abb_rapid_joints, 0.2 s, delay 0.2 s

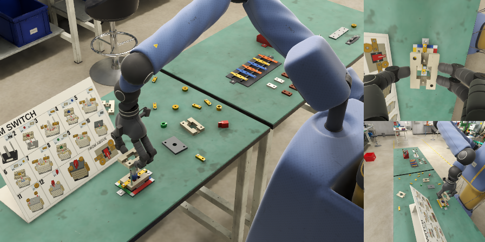R joints 121 2 -105 106 -68 25 12, 604 196 113, 0 0 -100, -100 -5 0, 51, tips 0 -39 164, 15 35 162, -15 35 162. Torso joints 560. Base. Camera -404 939 1236, 57 -54 -62, -69 -72 0
MoveAbsJ [120.5,2.2,-105.4,106.0,-68.0,25.4,11.6], vmax, fine, tool0;
g_MoveTo 51.1;
Set_thumb [0.0,-38.5,164.1];
Set_index [15.2,35.1,162.0];
Set_middle [-15.2,35.1,162.0];
Set_torso [559.7];
Set_base [0.0,0.0,0.0];

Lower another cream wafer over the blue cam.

MoveAbsJ [119.9,2.2,-105.5,106.1,-67.6,25.0,11.3], vmax, fine, tool0;
g_MoveTo 36.2;
Set_thumb [0.0,-29.3,161.2];
Set_index [15.2,29.2,160.2];
Set_middle [-15.2,29.2,160.2];
